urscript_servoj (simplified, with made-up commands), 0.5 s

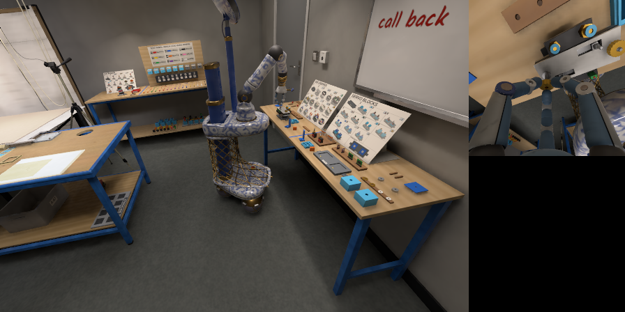R joints -5 37 60 113 -36 54 -154, 310 322 829, -4 0 -100, -55 -83 3, 16, tips 0 -17 146, 15 8 146, -12 7 145. Torso joints 430. Base. Camera 325 -1431 1392, -23 82 -53, 97 21 -9
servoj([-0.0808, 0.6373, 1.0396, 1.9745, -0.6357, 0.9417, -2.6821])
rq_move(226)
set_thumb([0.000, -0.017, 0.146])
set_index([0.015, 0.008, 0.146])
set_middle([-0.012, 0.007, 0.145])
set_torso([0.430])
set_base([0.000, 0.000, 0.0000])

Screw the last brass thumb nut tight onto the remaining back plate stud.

servoj([-0.0233, 0.6241, 1.0663, 1.9665, -0.6101, 0.9673, -2.7352])
rq_move(253)
set_thumb([0.000, -0.013, 0.145])
set_index([0.010, 0.005, 0.144])
set_middle([-0.009, 0.005, 0.143])
